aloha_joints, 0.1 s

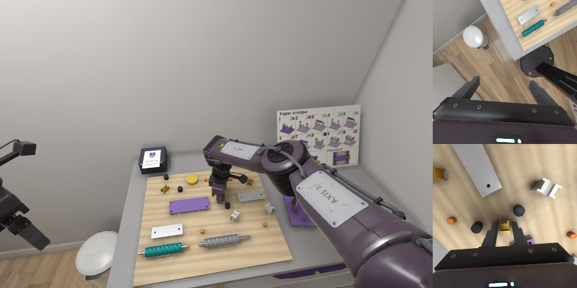R joints 76 10 -120 33 -59 18 -118, 617 -208 25, 0 0 -100, -86 51 0, 32. L joints 145 46 -139 111 -73 30 98, 454 272 350, 0 0 -100, -71 -70 1, 110. Torso joints 880. Base. Camera 139 -26 741, 73 -25 -64, -32 -95 0
[2.527, 0.809, -2.434, 1.942, -1.268, 0.532, 1.712, 1.00, 1.329, 0.182, -2.097, 0.580, -1.034, 0.315, -2.051, 0.29, 0.880, 0.000, 0.000, 0.000]

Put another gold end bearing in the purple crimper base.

[2.527, 0.809, -2.434, 1.942, -1.268, 0.532, 1.712, 1.00, 1.330, 0.182, -2.098, 0.579, -1.034, 0.315, -2.051, 0.29, 0.880, 0.000, 0.000, 0.000]
